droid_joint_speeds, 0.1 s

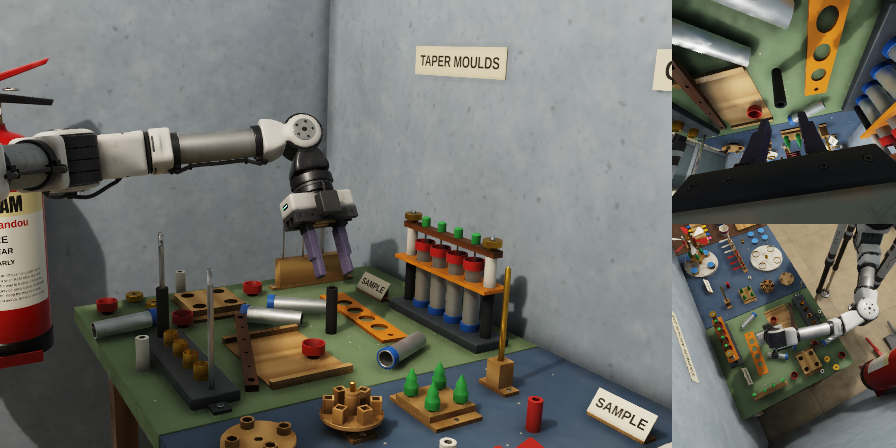R joints -28 85 83 73 66 88 77, 794 -186 908, -28 -45 -85, 85 -53 0, 38. Torso joints 622. Base. Camera -181 -710 1237, 86 46 -23, 48 -88 3

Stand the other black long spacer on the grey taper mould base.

[0.00, -0.12, 0.08, -0.02, 0.08, -0.09, 0.07, 0.66, -0.001, 0.000, 0.000, 0.00]
